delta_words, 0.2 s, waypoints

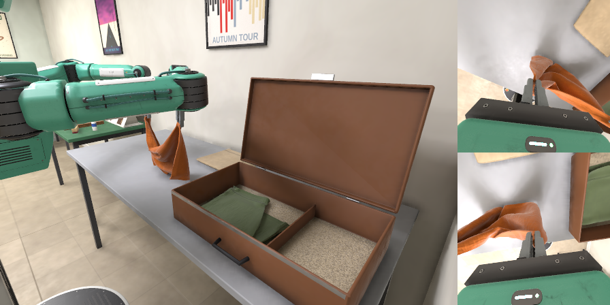R -214 255 1052, -5 100 -5, 71 0 -70, 6. L -416 256 1246, 3 100 -4, 91 -5 -41, 6. Base. Camera 1345, 0 35 94, 100 1 0

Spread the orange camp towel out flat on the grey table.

R left 1 up 33 near 4 tipaway 1 tipright 1 open 1 L left 11 up 34 away 8 tipaway 1 cw 5 open 2 B500500500
